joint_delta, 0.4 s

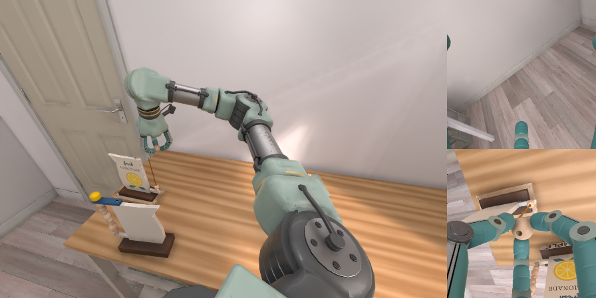R joints 102 54 -84 96 123 -121 -74, 559 -367 1047, 29 -14 -95, -86 40 -32, 20, tips 0 -17 146, 16 10 146, -16 9 146. L joints 4 70 62 133 -138 107 -95, 379 488 1233, 97 4 -25, 6 -100 4, 142, tips 0 82 147, 71 -41 147, -71 -41 147. Torso joints 317. Base. Head -56 33. Camera 74 -73 1372, 47 -70 -54, -83 -56 0

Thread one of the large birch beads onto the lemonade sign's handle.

R476447514456468520466485t500503499i496498498m504497498 L500500501500501501499500 B500500500
